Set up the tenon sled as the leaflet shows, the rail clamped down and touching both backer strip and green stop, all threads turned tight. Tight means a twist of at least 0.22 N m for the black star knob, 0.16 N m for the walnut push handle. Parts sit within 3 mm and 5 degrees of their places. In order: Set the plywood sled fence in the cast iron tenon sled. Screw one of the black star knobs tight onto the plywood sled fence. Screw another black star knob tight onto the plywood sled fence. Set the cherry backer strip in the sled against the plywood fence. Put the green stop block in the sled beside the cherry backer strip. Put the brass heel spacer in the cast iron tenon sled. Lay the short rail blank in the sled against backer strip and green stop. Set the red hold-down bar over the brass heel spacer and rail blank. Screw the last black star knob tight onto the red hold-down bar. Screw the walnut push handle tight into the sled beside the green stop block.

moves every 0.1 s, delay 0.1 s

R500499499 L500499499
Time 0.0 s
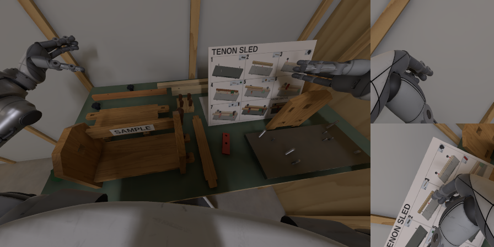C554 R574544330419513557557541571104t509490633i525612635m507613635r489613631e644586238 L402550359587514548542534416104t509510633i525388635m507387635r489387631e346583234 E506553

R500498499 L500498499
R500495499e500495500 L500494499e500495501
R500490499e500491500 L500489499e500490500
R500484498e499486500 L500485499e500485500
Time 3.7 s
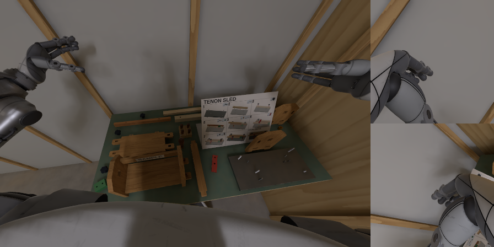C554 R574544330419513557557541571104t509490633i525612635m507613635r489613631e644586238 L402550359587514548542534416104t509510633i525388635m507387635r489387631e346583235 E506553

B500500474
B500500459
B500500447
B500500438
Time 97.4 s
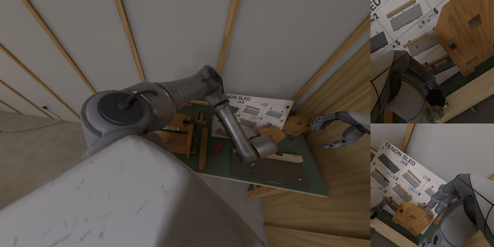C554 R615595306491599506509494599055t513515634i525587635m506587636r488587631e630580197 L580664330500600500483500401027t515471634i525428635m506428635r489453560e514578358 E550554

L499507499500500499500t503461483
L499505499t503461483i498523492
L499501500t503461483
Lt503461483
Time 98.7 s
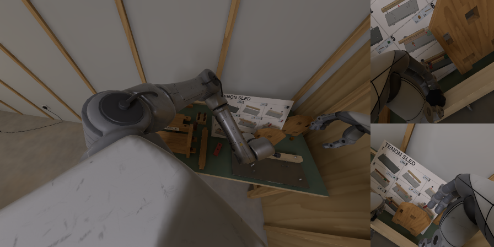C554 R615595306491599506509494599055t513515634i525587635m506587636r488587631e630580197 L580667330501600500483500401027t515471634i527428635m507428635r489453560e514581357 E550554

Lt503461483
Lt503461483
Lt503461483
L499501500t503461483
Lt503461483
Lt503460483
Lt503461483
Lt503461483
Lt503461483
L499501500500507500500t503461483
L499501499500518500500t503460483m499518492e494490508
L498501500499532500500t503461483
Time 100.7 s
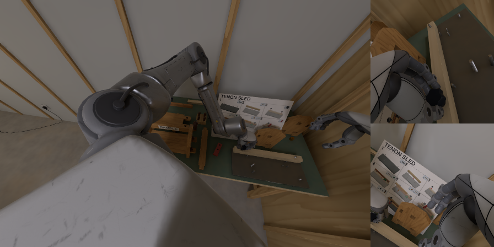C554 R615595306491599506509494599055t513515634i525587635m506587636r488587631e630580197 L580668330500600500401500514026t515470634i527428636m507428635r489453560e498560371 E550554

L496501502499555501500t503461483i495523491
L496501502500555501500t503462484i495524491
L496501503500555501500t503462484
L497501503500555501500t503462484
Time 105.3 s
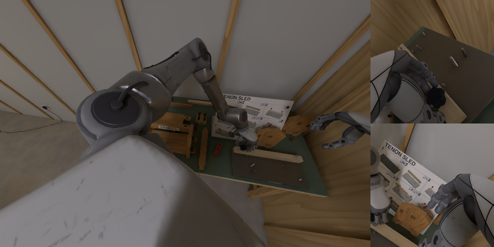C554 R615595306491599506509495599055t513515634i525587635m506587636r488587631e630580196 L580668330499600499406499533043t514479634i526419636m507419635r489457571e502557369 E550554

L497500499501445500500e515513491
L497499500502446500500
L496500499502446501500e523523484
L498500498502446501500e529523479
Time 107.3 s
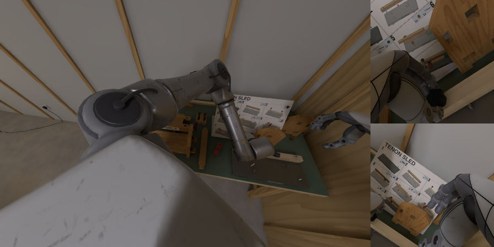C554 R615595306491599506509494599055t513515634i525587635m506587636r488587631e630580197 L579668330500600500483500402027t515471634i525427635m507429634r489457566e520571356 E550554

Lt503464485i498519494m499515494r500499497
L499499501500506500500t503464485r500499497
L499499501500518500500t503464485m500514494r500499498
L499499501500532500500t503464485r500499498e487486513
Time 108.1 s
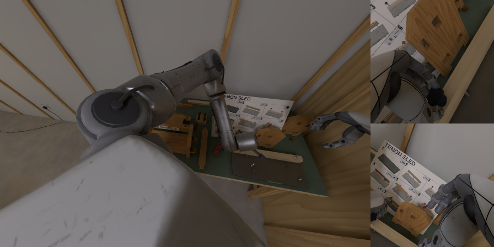C554 R615595306491599506509494599055t513515634i525587635m506587636r488587631e630580197 L580668330500600500422500438026t515471633i527427635m506430634r489454560e510561365 E550554

L499499501499555500500t502464485
L499499500499556500500t502464485
L499499500499555500500t502465485
L498499500499555500500t502465485
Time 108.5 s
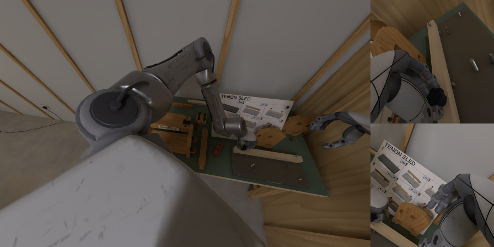C554 R615595306491599506509494599055t513515634i525587635m506587636r488587631e630580196 L580668330500600500401500514026t515470633i527427635m506429634r488453560e501557369 E550554

L498499501499555500500t502465485m501513495
L498499501500555500500t502465485i496520493e509521493
L497499500500555500500t501466486
L497499500500555501500t501466486
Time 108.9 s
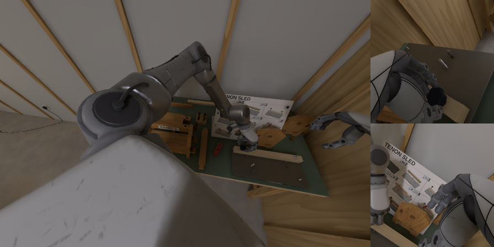C554 R614595306491599506509494599055t513515634i525587635m506587636r488587631e630580196 L580668330501600500441500581026t515469633i526426635m507428634r488453560e504564367 E550554

L497500500500555501500t501467486i497522493m500515494
L497500500500555501500t501466486
L497500500501555501500t501467486
L496500501502555501500t501466486
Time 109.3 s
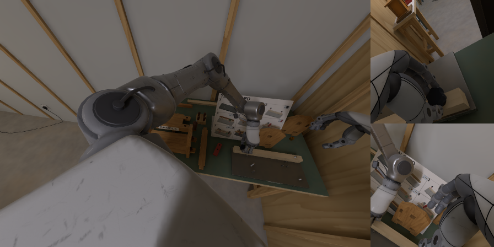C554 R614595306491599506509494599055t513515634i525587635m506587636r488587631e629580197 L580668330501600499518501598026t515469633i526426635m506428634r488453560e520569356 E550554

L496500501502555501500t501466486
L496499502501549501500t501466486
L496499502501540501500t501466486
L496499503502530500500t501466486i497521493
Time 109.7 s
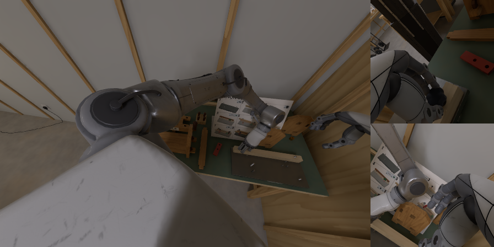C554 R614595306491599506509494599055t513515634i525587635m506587636r488587631e629580197 L580668330500600498580501560026t515470633i526427635m506428634r488453560e534569343 E550554

L496499503502522500500t501466486
L496499503501515500500t501466486e511497488
Lt501465485e506499493
Lt500465485
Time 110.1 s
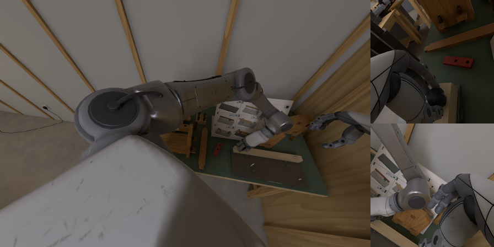C554 R614595306491599506509494599055t513515634i525587635m506587636r488587631e629580197 L580668330500600499594501535026t515470633i526427635m506429634r488453560e538567339 E550554

L497499504t500465486
Lt500465486
Lt500465486
Lt499482494i498510497m500507497
Lt500500499i500500501m500501500
Lt500501500i500499500m500499500
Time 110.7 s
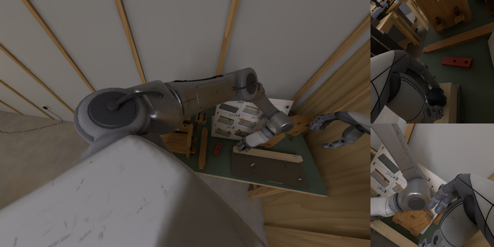C554 R614595306491599507509494599055t513515634i525587635m506587636r488587631e629580197 L580668330500600499594501535028t515471633i526426635m506428634r488453560e538567339 E550554

hold
Lt500499500i500499499m500499500
Lt500499500
Lt499503499i500495500m500496499
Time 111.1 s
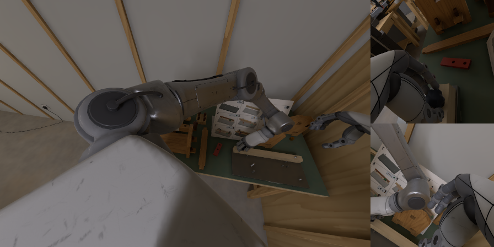C554 R614595306491599506509494599055t513515634i525587635m506587636r488587631e630580197 L580668330500600499594500535032t515473633i526425635m506425635r488453560e538567339 E550554

Lt499507500i500493501m501493500r500502505
Li500495500m501492500r500501505
Lt499504501i499498500m501496501r501501506
L498499499500493500500t500501501m500500501r501501506
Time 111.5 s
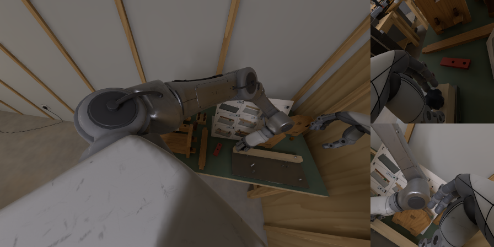C554 R614595306491599506509494599055t513515634i525587635m506587636r488587631e630580197 L580668330500600500594500535045t514480633i526419635m507418635r489454565e538567339 E550554

L498499499500482500500
L498499500500468500500t500499500r500502504
L498500501500455499500
L498500501500448499500
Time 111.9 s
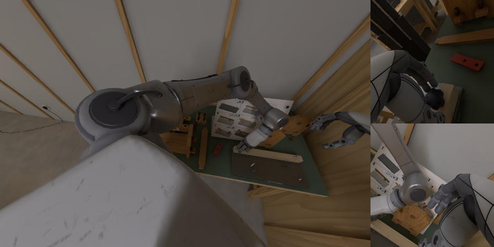C554 R614595306491599507509494599055t513515634i525587635m506587636r488587631e629580197 L580668330500600501570500571044t514479634i525419635m507419636r489457571e532569346 E550554

L498499501500445499500
L498498500499445499500
L498498500499445499500e457495533
L498498500499445499500
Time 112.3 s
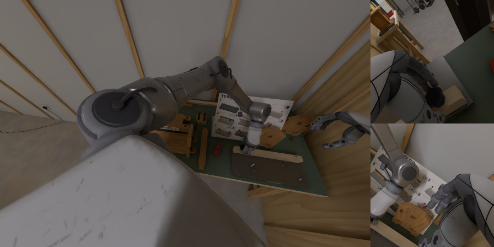C554 R614595306491599506509494599055t513515634i525587635m506587636r488587631e630580196 L580668330499600501508499600044t514479634i525419635m507419636r489457571e519568357 E550554

L498498500499445498500
L498499500499445498500
L498498500499445498500
L498498499500446498500
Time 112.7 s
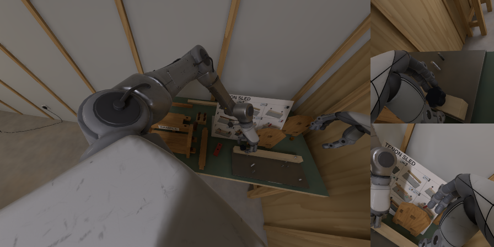C554 R615595306491599506509494599055t513515634i525587635m506587636r488587631e630580196 L580668330499600500426499567044t514479634i525419635m507419636r489457571e501562369 E550554

L499498498500445499500
L499498498500445499500
L499499498501445499500
L498500498501445499500e514512492
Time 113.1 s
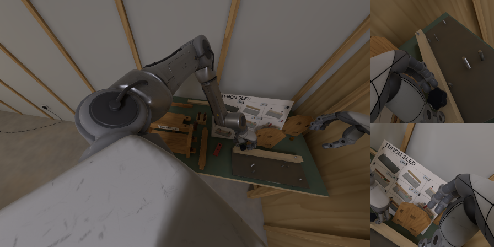C554 R615595306491599506509494599055t513515634i525587635m506587636r488587631e630580197 L580668330500600498400500493044t514479634i525419635m507419636r489457571e505555368 E550554

L497500499502446500500
L496500499502446501500
L497499498502446501500
L497500497502451501500e525524479
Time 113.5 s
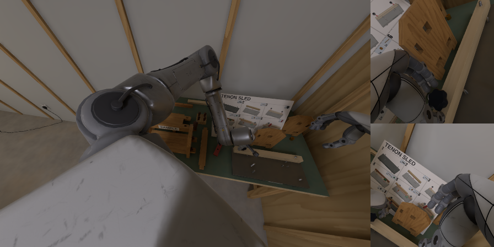C554 R615595306491599506509494599055t513515634i525587635m506587636r488587631e630580197 L580668331501600498436499423044t514479634i525419635m507419636r489457571e511565363 E550554

L498500497502460501500
L499499497502471501500
L499499498501479501500
L499499499501486500500t500497500i500502500m500504499e509506492
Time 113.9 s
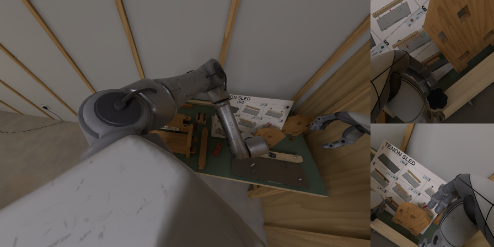C554 R615595306491599506509494599055t513515634i525587635m506587636r488587631e629580197 L579668330500600499474499403044t514479634i525419635m507419636r489457571e516571359 E550554

L499499499501493500500t501494500i500506500m500508499
Lt501491500i500509500m500510500
Lt502490500i500511500m500510500
Lt500497499i500500499m500500499
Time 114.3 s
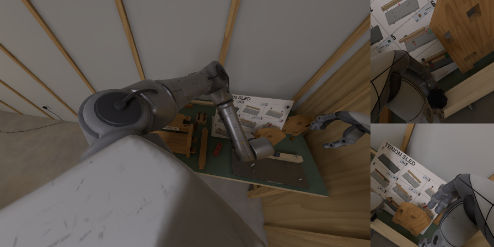C554 R615595306491599506509494599055t513515634i525587635m506587636r488587631e630580197 L579668330500600500484500401030t515473634i525427635m507428636r489457571e519572356 E550554

Lt501484495i499504498m500504497r500499498
Lt503469488i498512496m499511494r500500497
Lt504462484i498518495m499516493r500500497
Lt504464485r500500497
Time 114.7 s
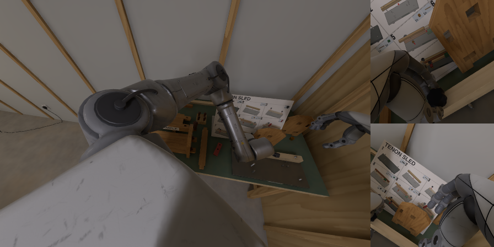C554 R615595306491599506509494599055t513515634i525587635m506587636r488587631e630580197 L579668330500600500483500401026t515470633i525426635m506429634r489456568e519573356 E550554

Lt504462485i498520494m500517494r500500497
Lt504463485r500500497
Lt504462484r500499497
Lt504462484r500499497
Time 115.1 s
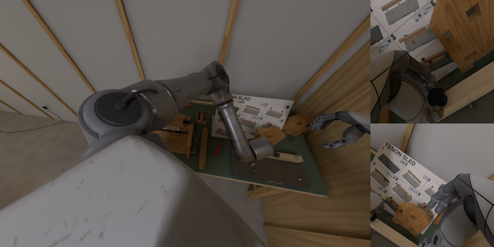C554 R615595306491599506509494599055t513515634i525587635m506587636r488587631e630580197 L579668330500600500483500401025t515471634i526427635m507430634r489456565e519573356 E550554

L500499501500507500500t504462484r500499497
L500499501500519500500t504462484r500499497
L500499502500532500500t504461483m499515493e488484513
L499499502500545499500t504462483r500499499
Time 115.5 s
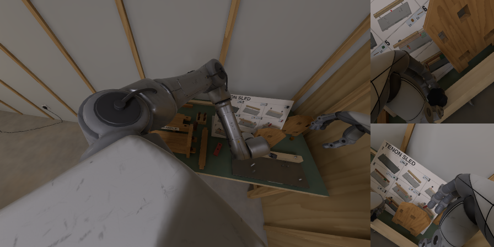C554 R615595306491599506509494599055t513515634i525587635m506587636r488587631e630580197 L579668330500600500459500409025t515471634i526428635m507431634r489455561e516569359 E550554

L499499502500552499500t504461483r500499499e477476520
L499499502499555500500t504462484
L500499502499555500500t504462484e475479517
L500499501499555500500t504462484
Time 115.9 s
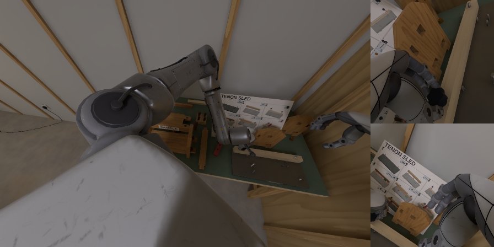C554 R615595306491599506509494599055t513515634i525587635m506587636r488587631e630580197 L580668330500600500407500464025t515470633i526427635m506431634r489454560e507560367 E550554

L500499500500555500500t504462483i497520493m500514494
L499499500500555500500t504462484
L499499500499555500500t503462484
L499499500499556500500t503462484
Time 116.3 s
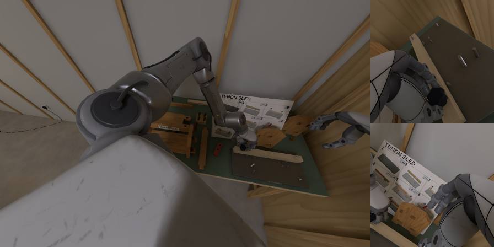C554 R615595306491599506509494599055t513515634i525587635m506587636r488587631e630580196 L580668330500600501409500542025t515470633i526427635m506431634r489454560e500559370 E550554

L498499500499556500500t503462484
L498499500500555501500t503463484
L498499499500554501500t503464484
L498500499500555501500t503464484i496522492m500516493
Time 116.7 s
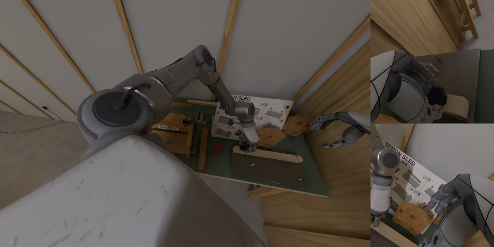C554 R614595306491599506509494599055t513515634i525587635m506587636r488587631e629580196 L580668330500600500468500595025t515469633i526426635m506430634r489454560e508564365 E550554

L497500499500555501500t503464484
L497499499501554501500t503464484
L497499499501555500500t503464484
L496499500501555500500t502464485i498522493
